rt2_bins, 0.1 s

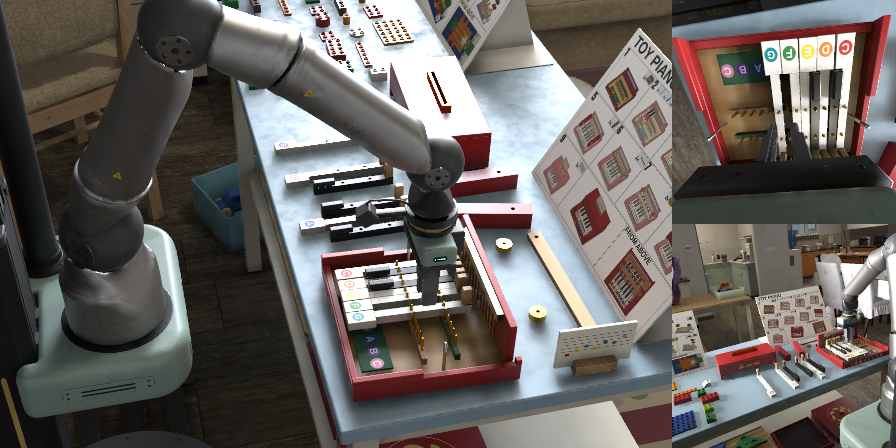R 475 -142 67, 0 0 -100, 5 100 0, 18. Base. Camera 122 -1170 1059, 17 76 -63, 98 -22 -1

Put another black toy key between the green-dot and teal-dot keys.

0 124 144 131 128 128 128 213 128 128 128
